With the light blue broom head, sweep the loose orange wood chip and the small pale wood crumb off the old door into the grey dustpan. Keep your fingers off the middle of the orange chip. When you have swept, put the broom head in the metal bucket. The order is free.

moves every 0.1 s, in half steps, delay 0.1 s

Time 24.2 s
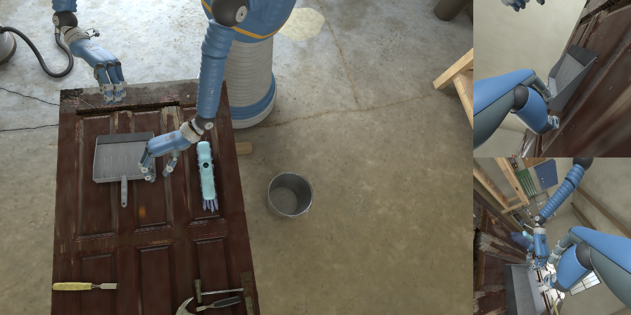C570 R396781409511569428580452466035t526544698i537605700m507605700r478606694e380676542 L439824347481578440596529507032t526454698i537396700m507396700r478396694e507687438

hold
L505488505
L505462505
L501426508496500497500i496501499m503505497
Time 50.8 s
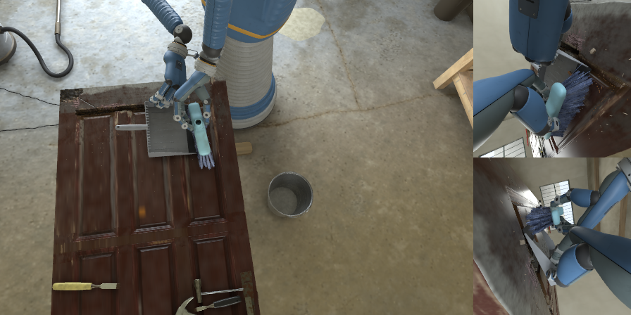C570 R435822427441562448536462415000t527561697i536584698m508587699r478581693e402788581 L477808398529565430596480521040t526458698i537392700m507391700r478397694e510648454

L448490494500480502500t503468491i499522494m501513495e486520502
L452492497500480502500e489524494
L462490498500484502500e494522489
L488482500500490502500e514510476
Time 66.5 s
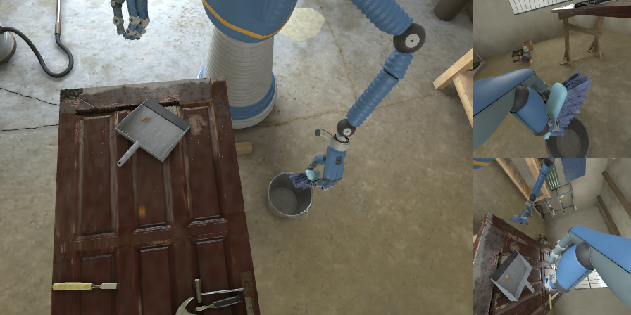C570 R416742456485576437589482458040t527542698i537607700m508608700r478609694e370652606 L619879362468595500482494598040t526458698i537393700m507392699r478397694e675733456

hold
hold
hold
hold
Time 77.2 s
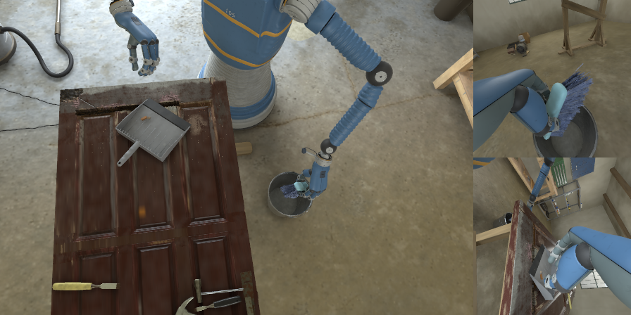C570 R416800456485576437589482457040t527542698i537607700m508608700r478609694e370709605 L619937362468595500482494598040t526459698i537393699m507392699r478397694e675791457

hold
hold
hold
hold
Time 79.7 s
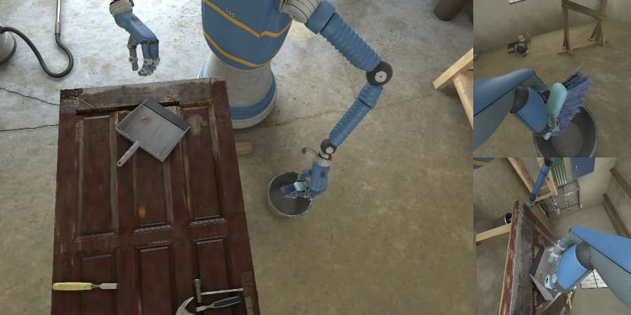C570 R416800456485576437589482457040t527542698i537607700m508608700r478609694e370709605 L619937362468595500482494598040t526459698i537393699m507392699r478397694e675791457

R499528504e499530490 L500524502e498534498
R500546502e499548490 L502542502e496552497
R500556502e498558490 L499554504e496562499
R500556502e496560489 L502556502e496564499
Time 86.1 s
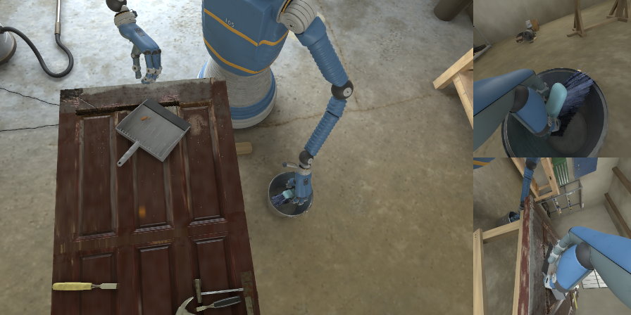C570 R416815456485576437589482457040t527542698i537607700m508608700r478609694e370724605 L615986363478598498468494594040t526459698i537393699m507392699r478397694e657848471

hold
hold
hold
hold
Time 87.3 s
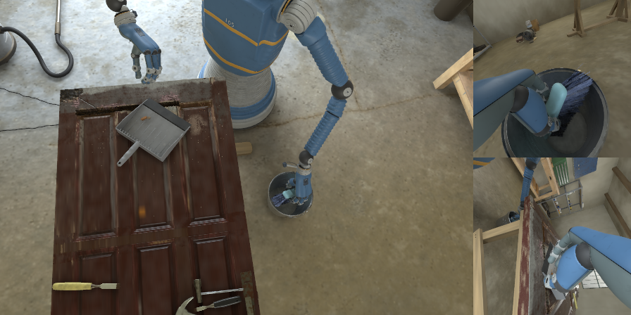C570 R416815456485576437589482457040t527542698i537607700m508608700r478609694e370724605 L615986363478598498468494594040t526459698i537393699m507392699r478397694e657848471

hold
hold
hold
hold
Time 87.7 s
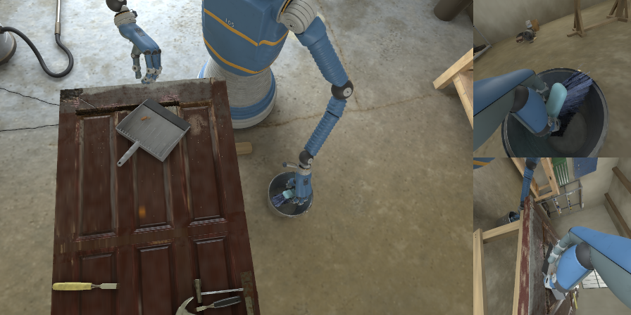C570 R416815456485576437589482457040t527542698i537607700m508608700r478609694e370724605 L615986363478598498468494594040t526459698i537393699m507392699r478397694e657848471

hold
hold
hold
hold
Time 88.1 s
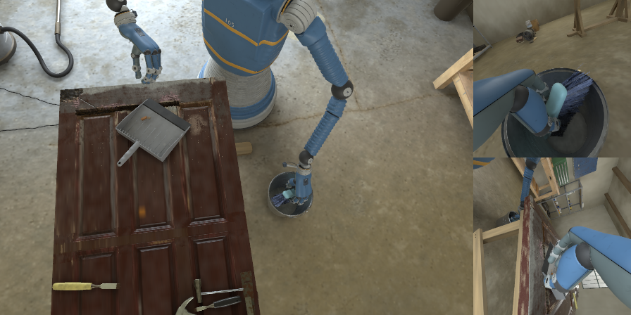C570 R416815456485576437589482457040t527542698i537607700m508608700r478609694e370724605 L615986363478598498468494594040t526459698i537393699m507392699r478397694e657848471

L500496500t501484496i500511497m501506498
Lt500499500i500501500m500501500
Lt500501500i500499500m500499500r500498500
Lt500502500i500497500m500497500r500497500
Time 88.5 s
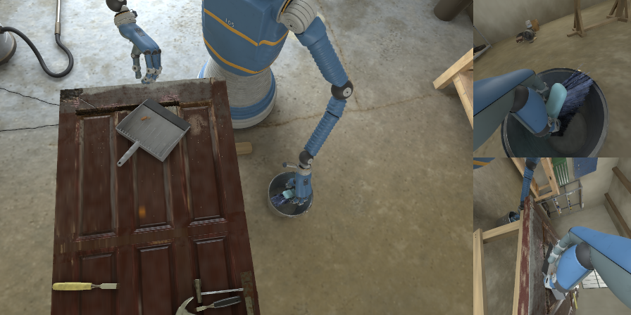C570 R416815456485576437589482457040t527542698i537607700m508608700r478609694e370724605 L615987363478598499468494594042t526460698i537393699m507392699r478397694e657849471

Lt500503500i500496500m500496500r500495500
Lt500507500i500492500m500492500r500488500
Lt500510500i500487500m500489500r500485500
Lm500492500r500487500
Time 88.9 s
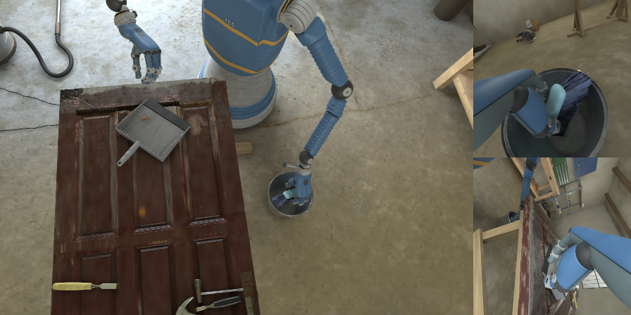C570 R416815456485576437589482457040t527542698i537607700m508608700r478609694e370724605 L615986363478598498468494594055t526466698i537385700m507385699r478388694e657849471

Li500495500
hold
Li500501500
Li500501500
L502486502t500505500i500496500m500495500r500495500
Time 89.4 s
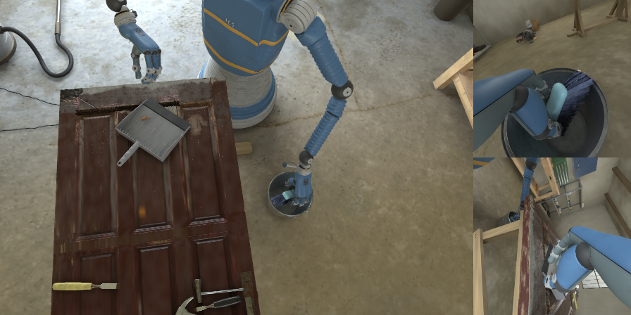C570 R416815456485576437589482457040t527542698i537607700m508608700r478609694e370724605 L615986363478598498468494594068t526472698i537378700m507379699r478378694e657849471

L504468503
L508446501
L510432501
L512422504
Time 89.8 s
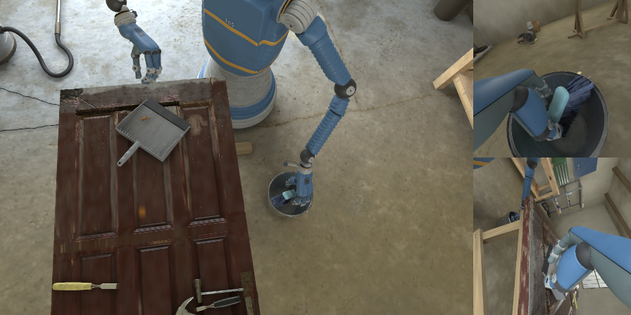C570 R416815456485576437589482458040t527542698i537607700m508608700r478609694e370724605 L615982363478598498467495594076t526476698i537374700m507374699r478373694e660846471

L512414504e546432489
L508400503e549422485
L506390503
L502380502
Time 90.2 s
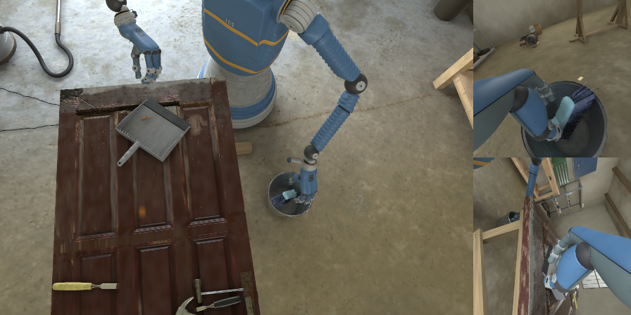C570 R416815456485576437589482458040t527542698i537607700m508608700r478609694e370724605 L618965363479598497467496594077t526477698i537374700m507374699r478373694e669834471

L500378502e544382464
L500382502e534382461
L497392504e526390463
L497408504e518410472
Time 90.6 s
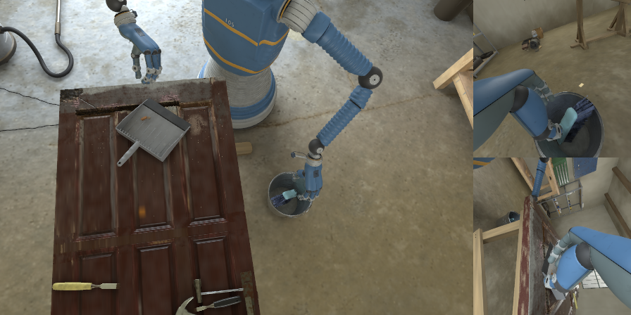C570 R416815456485576437589482458040t527542698i537607700m508608700r478609694e370724605 L618944363478598497467496594077t526477698i537374700m507374699r478373694e678815467

L497428504e513432482
L497450504
L498470502
hold
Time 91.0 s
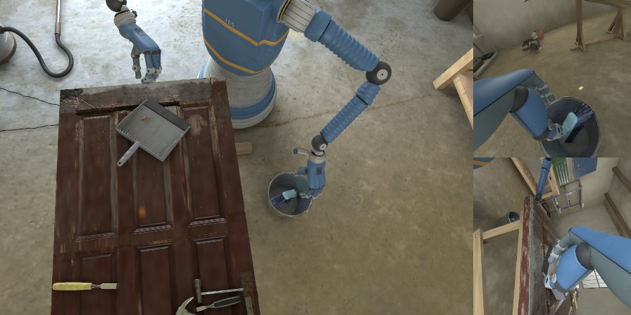C570 R416815456485576437589482457040t527542698i537607700m508608700r478609694e370724605 L618932364478598498467495594077t526477698i537374700m507374699r478373694e681802465

hold
hold
hold
hold
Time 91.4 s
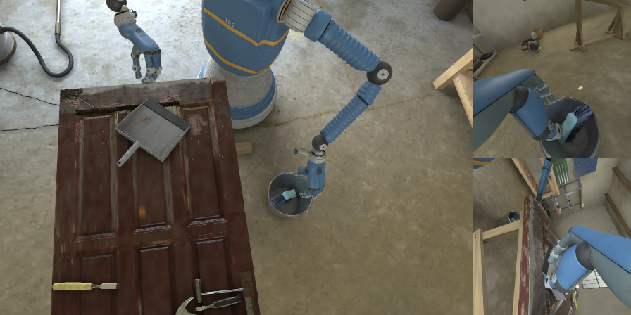C570 R416815456485576437589482457040t527542698i537607700m508608700r478609694e370724605 L617932363478598498468494594077t526477698i537374700m507374699r478373694e681800464

hold
L503494505
hold
hold
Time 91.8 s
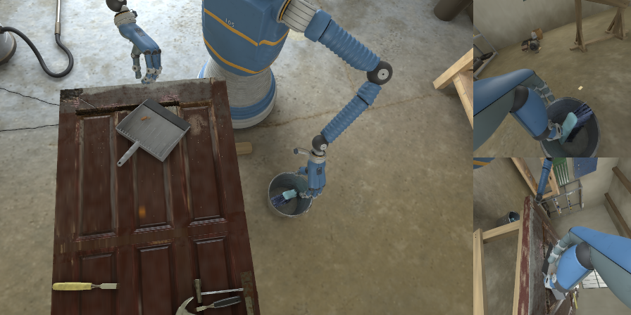C570 R416815456485576437589482457040t527542698i537607700m508608700r478609694e370724605 L618932364478598498468494594077t526477698i537374700m507374699r478373694e681800464

hold
hold
hold
hold
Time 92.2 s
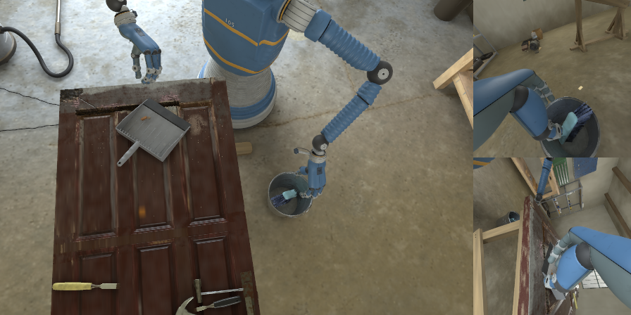C570 R416815456485576437589482457040t527542698i537607700m508608700r478609694e370724605 L618932364478598498468494594077t526477698i537374700m507374699r478373694e682800464

hold
hold
hold
hold
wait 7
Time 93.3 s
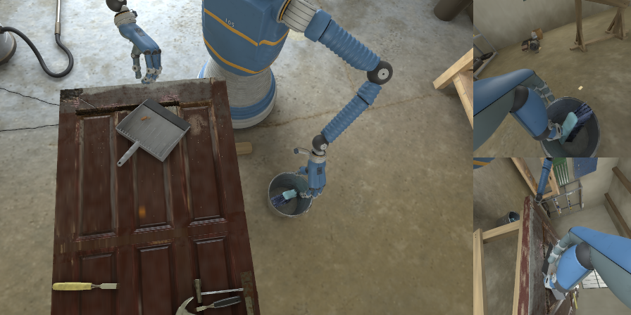C570 R416815456485576437589482457040t527542698i537607700m508608700r478609694e370724605 L618932364478598498468494594077t526477698i537374700m507374699r478373694e682800464

hold
hold
hold
hold
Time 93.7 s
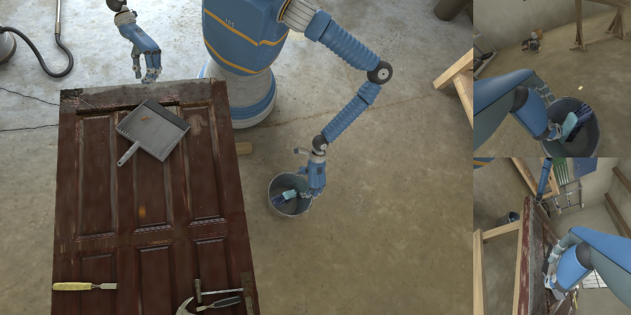C570 R416815456485576437589482457040t527542698i537607700m508608700r478609694e370724605 L618932364478598498468494594077t526477698i537374700m507374699r478373694e682800464

hold
hold
hold
hold
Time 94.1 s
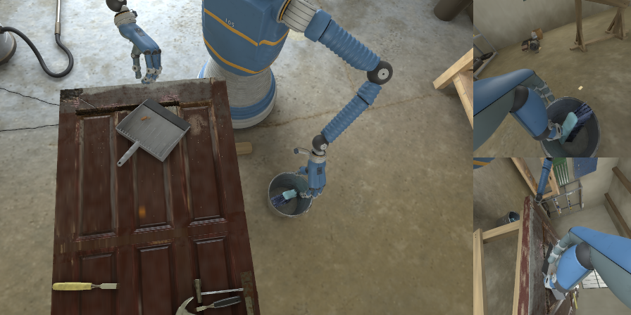C570 R416815456485576437589482457040t527542698i537607700m508608700r478609694e370724605 L618932364478598498468494594077t526477698i537374700m507374699r478373694e682800464

hold
hold
hold
hold
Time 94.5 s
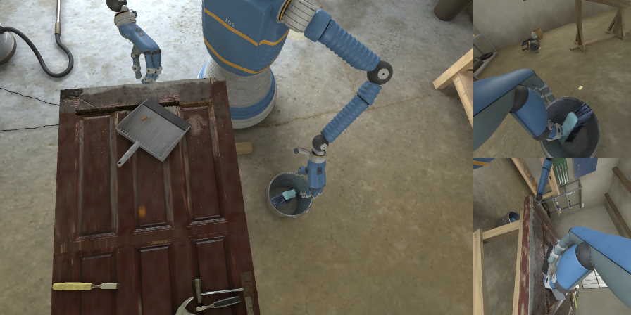C570 R416815456485576437589482457040t527542698i537607700m508608700r478609694e370724605 L618932364478598498468494594077t526477698i537374700m507374699r478373694e682800464

hold
hold
hold
hold
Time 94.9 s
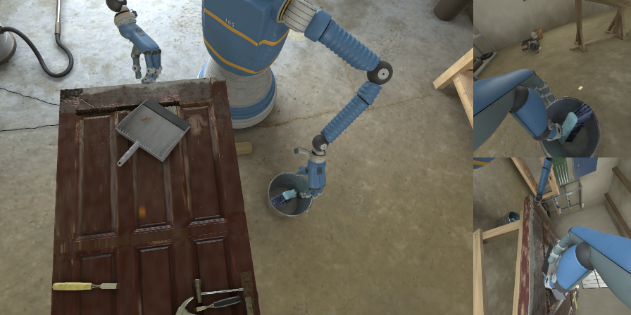C570 R416815456485576437589482457040t527542698i537607700m508608700r478609694e370724605 L618932364478598498468494594077t526477698i537374700m507374699r478373694e682800464

hold
hold
hold
hold
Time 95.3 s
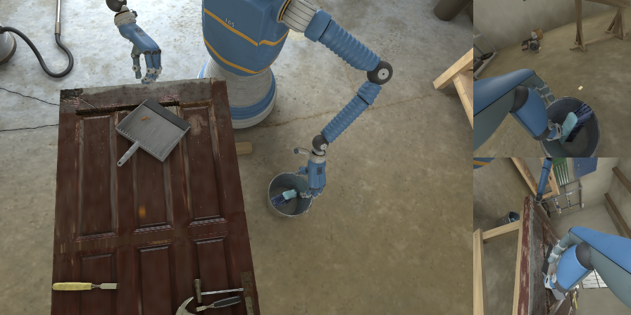C570 R416815456485576437589482457040t527542698i537607700m508608700r478609694e370724605 L618932364478598498468494594077t526477698i537374700m507374699r478373694e682800464

hold
hold
hold
hold
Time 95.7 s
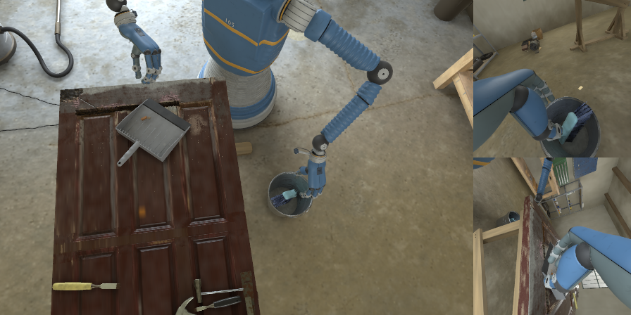C570 R416815456485576437589482457040t527542698i537607700m508608700r478609694e370724605 L618932364478598498468494594077t526477698i537374700m507374699r478373694e682800464

hold
hold
hold
hold
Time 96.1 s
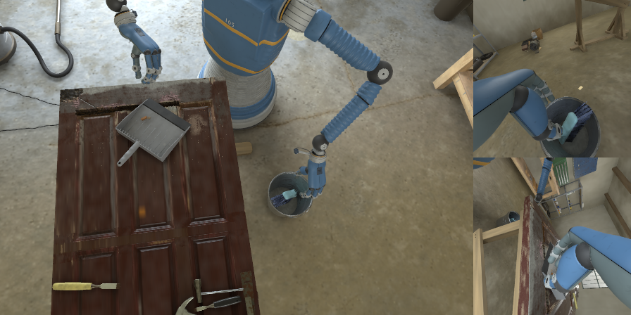C570 R416815456485576437589482457040t527542698i537607700m508608700r478609694e370724605 L618932364478598498468494594077t526477698i537374700m507374699r478373694e682800464

hold
hold
hold
hold
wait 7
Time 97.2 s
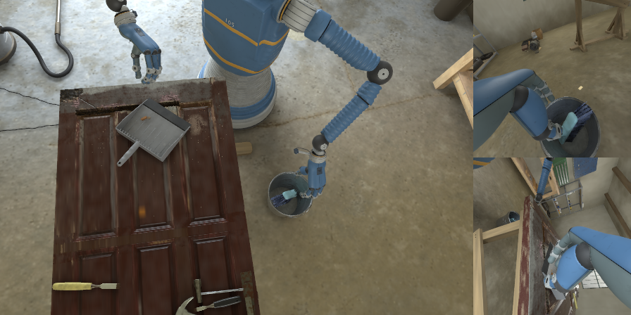C570 R416815456485576437589482457040t527542698i537607700m508608700r478609694e370724605 L618932364478598498468494594077t526477698i537374700m507374699r478373694e682800464

hold
hold
hold
R500494502 L499494504
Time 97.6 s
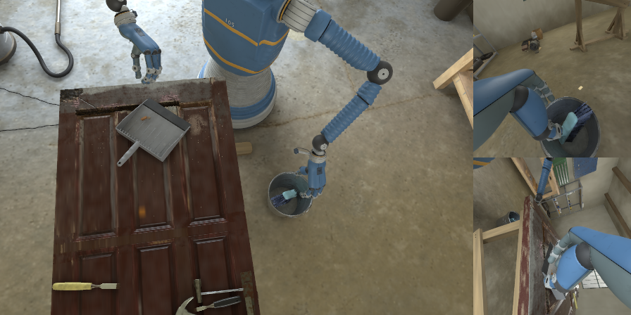C570 R416815456485576437589482457040t527542698i537607700m508608700r478609694e370724605 L618932364478598498468494594077t526477698i537374700m507374699r478373694e682800464

R500486502e499490492 L499486504e497492495
R500474502e499478492 L500474502e497480495
R499462504e499464492 L500458502e497464495
R499452504e499454492 L502448502e497452493
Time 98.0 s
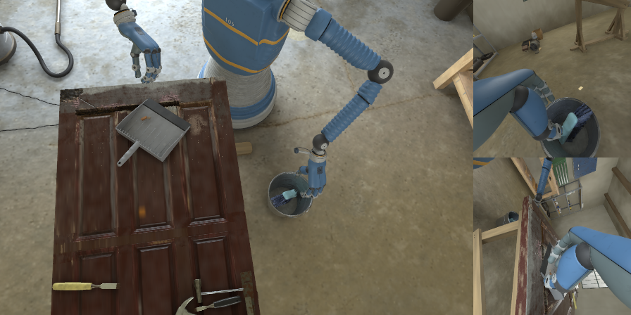C570 R416813456485576437589482458040t527542698i537607700m508608700r478609694e370723605 L618929364478598498468494594077t526477698i537374700m507374699r478373694e682799464

R499440504e501446492 L502438502e499442494
R500432502e503440492 L502432502e499438494
R500438502e503442492 L500436502e497440493
R500444502e501446490 L500442502e497446492
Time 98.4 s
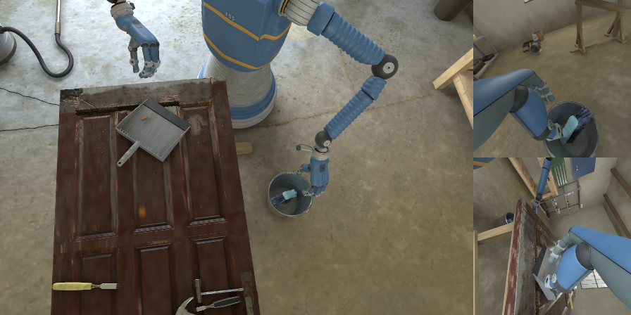C570 R416804456485576437589482458040t527542698i537607700m508608700r478609694e370713606 L618920364478598498467494594077t526477698i537374700m507374699r478373694e682789465

R499450504e499452490 L499446504e495448491
R500448502e499450492 L500444502e497448493
R499448504e499452492 L500446502e497448493
R499448504e499452492 L500446502e497450492
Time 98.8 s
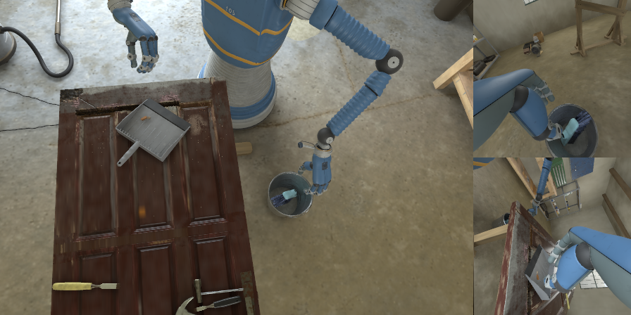C570 R416793456485576437589482458040t527542698i537607700m508608700r478609694e371704605 L618909364478598498467494594077t526477698i537374700m507374699r478373694e682780465

R499450504e499454492 L499450504e495452493
R500448502e499452490 L500446502e497450493
R500448502e499452490 L501446504e497448493
R500448502e499452490 L500444502e497448493
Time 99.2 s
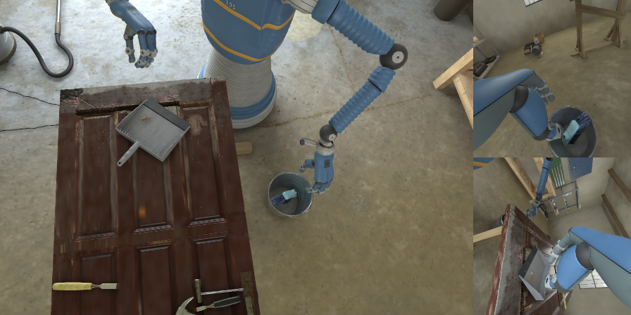C570 R416784456485576437589482458040t527542698i537607700m508608700r478609694e371695606 L618901364478598498467494594077t526477698i537374700m507374699r478373694e682771465

R499450504e499452490 L499448504e495450491
R499448504e499452490 L500446502e495450491
R499450504e499452490 L502448502e495450491
R500450502e499452490 L502446502e497450493
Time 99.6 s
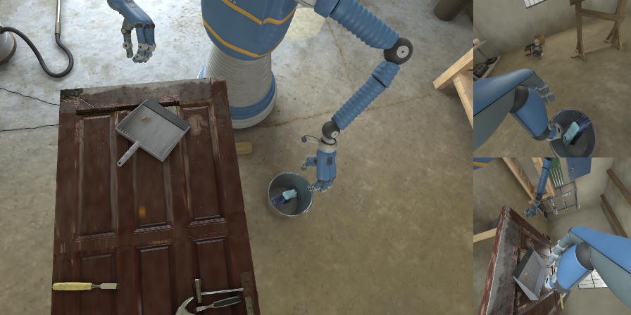C570 R416775456485576437589482458040t527542698i537607700m508608700r478609694e371686606 L618892364478598498467494594077t526477698i537374700m507374699r478373694e682762465

R499452504e499454490 L499450504e495452493
R499454504e498456490 L500452502e495456493
R499462504e494460487 L500460502e493462493
R500474502e496474487 L500472502e493472493
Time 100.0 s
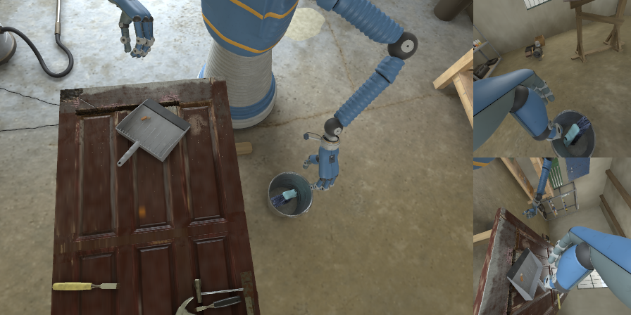C570 R416767456485576437589482457040t527542698i537607700m508608700r478609694e371678606 L618884364478598498467494594077t526477698i537374700m507374699r478373694e682754465

R500486502 L500484502
hold
hold
L499492504
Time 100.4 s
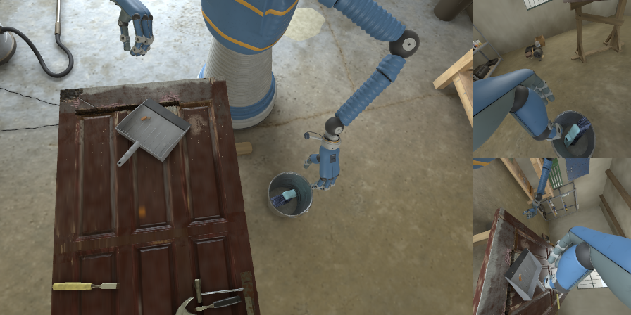C570 R416766456485576437589482457040t527542698i537607700m508608700r478609694e370674605 L618882364478598499468494594077t526477698i537374700m507374699r478373694e682750464

hold
hold
hold
hold
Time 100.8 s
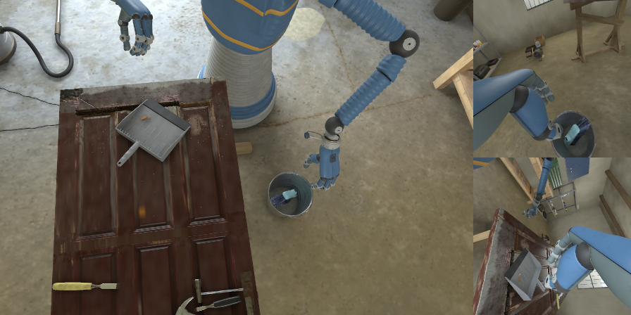C570 R416765456485576437589482457040t527542698i537607700m508608700r478609694e370674605 L618882364478598498467494594077t526477698i537374700m507374699r478373694e682750464

hold
hold
hold
hold
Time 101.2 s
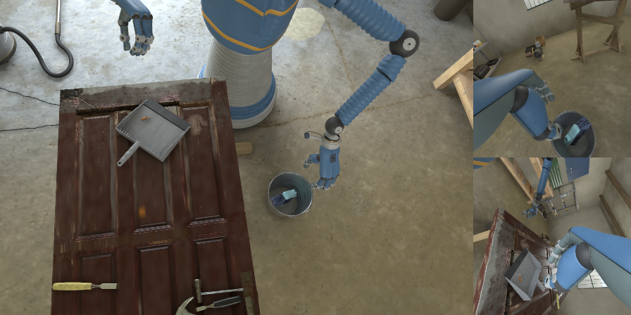C570 R416765456485576437589482457040t527542698i537607700m508608700r478609694e370674605 L618882364478598498468494594077t526477698i537374700m507374699r478373694e682750464

hold
hold
L494476499496506499500t501490500i500508500m500508500r500509500
L486454496492514499500t501486500i500512500m500511500r500512500
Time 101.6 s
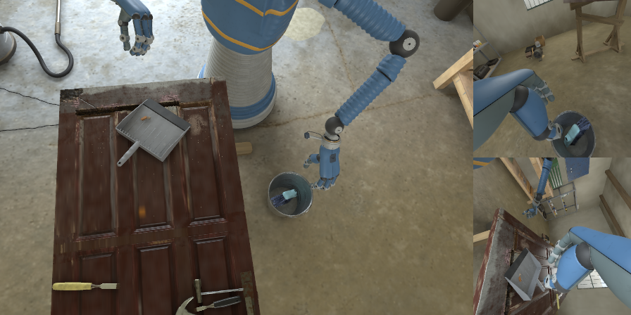C570 R416765456485576437589482457040t527542698i537607700m508608700r478609694e370674605 L618882364478598498468494594076t526477698i537374700m507374699r478373694e682750464

L473424490488524496500t500487500i500512500m500511500r500512500e511472508
L466406487484532496500t500490500i500512500m500511500r500513500e514474516
L458390482482538495500t500491500i500511500m500511500r500511500e515474520
L459382480481540493500t500492500i500505500m500505500r500506500
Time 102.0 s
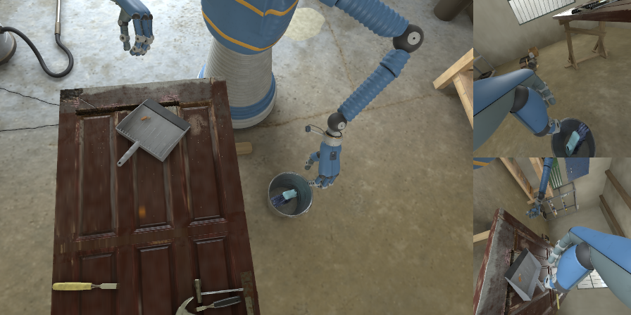C570 R416765456485576437589482458040t527542698i537607700m508608700r478609694e370674605 L613869361480598494482502598046t527461698i537390700m507389699r478390694e684747468

L457378479481540493500t500497500i500504500m500505500r500503500
L457378479481540493500t500501500i500501500m501500500
L455380479481542495500t500494498i500505499m501503500
L457380477481542495500t500498500i500501500m500502500
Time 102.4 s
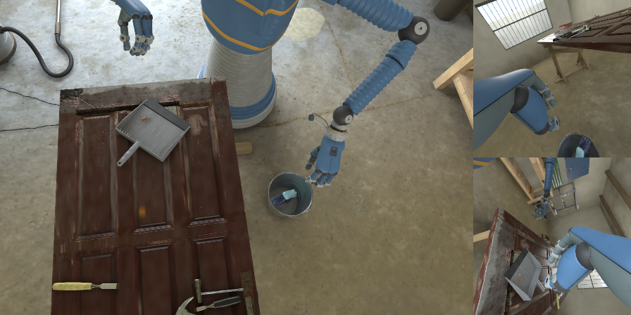C570 R416765456485576437589482458040t527542698i537607700m508608700r478609694e370674605 L607851358482598488504513599036t527457698i537395700m507394699r478395694e688741473

L455380479481542495500t500492498i500504499e504462499
L452382481481540495500t501487497i500507498m500503499e501458492
L448386482479540495500t500501500i500499500m500500501
L444392486479542495500m500499500
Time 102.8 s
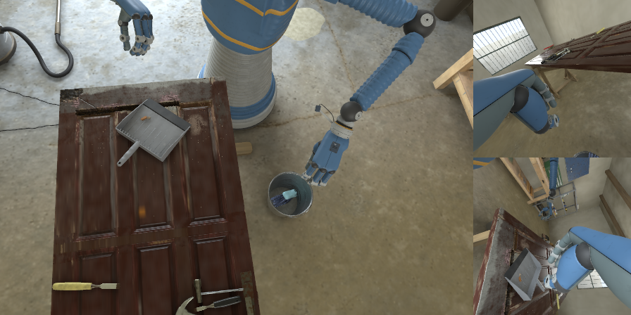C570 R416765456485576437589482457040t527542698i537607700m508608700r478609694e370674605 L598828353481596480533525591020t527446696i537402698m507397699r478395694e689734474

L437400489479542495500
L434410492481538495500
L450438497486528498500
L470464500t500501501
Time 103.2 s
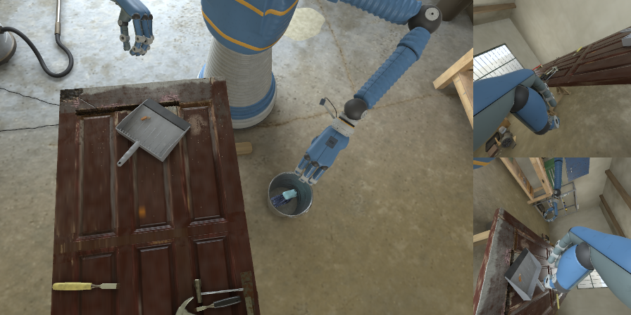C570 R416765456485576437589482457040t527542698i537607700m508608700r478609694e370674605 L587811350480594473555534576031t527453697i537397699m507396699r478395694e688725471

L488484500498506502500
L492490501498504502500
L492490503
L491490505498504500500
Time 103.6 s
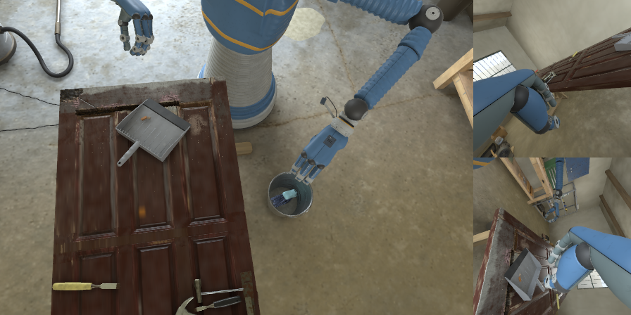C570 R416765456485576437589482457040t527542698i537607700m508608700r478609694e370674605 L585808349478594472559535572032t526454698i537396699m507396699r478395694e687723469

L491490505498504500500
L492490503498504500500
L492490503498504500500
L492490503
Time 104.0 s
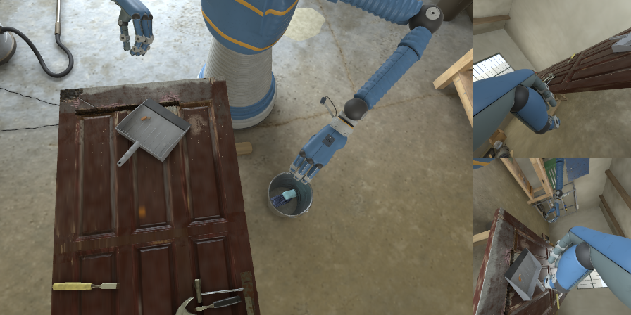C570 R416765456485576437589482457040t527542698i537607700m508608700r478609694e370674605 L583807349478593472561536571032t526454698i537396699m507396699r478395694e687723469

L492490503498504500500
L492490503
L493488503498504500500e492490487
L493488503498504500500e492486485
